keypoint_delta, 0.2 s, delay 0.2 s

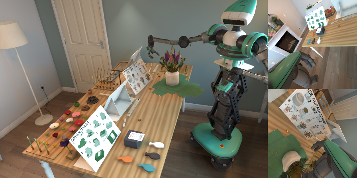R 164 768 2004, 63 77 9, -67 49 56, 80, tips 15 -1 124, 24 94 125, 7 94 125, -10 40 66, -22 39 60. L 559 827 1212, 0 100 0, 92 0 39, 28, tips 15 -25 124, 24 -68 126, 6 -69 125, -10 -40 66, -21 -39 60. Base. Camera 1152, -4 50 87, 100 9 0

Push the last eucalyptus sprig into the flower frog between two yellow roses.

done
